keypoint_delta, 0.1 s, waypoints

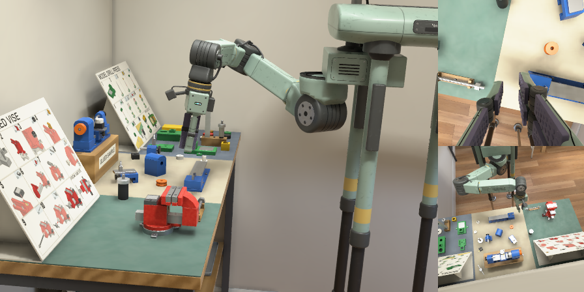R -65 406 1642, -15 99 -2, -13 0 99, 22. Base. Camera 1355, 1 24 97, 100 -4 0

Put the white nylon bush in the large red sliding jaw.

R499501526498501503510502503 B500500500
